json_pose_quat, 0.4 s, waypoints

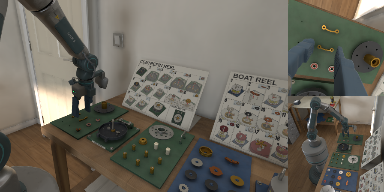R 404 -267 52, 20 2 -98, 58 -81 10, 52. Base. Camera -368 -244 431, 86 -35 -37, -35 -93 7
{"arm": {"position": [0.404, -0.267, 0.052], "rotation": [0.020, 0.947, 0.307, 0.098], "gripper": 0.052}, "base": [0.000, 0.000, 0.000]}

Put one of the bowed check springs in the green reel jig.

{"arm": {"position": [0.410, -0.262, 0.045], "rotation": [0.028, 0.947, 0.309, 0.081]}}
